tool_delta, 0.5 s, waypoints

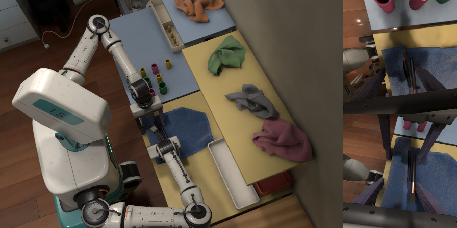R -177 1492 641, -20 87 45, 92 1 38, 95. L -212 1495 728, 7 98 -20, 93 1 38, 90. Base. Camera 1515, -8 88 47, 100 9 0

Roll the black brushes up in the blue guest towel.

R501496499500500500485 L500497500500500500486 B500500500
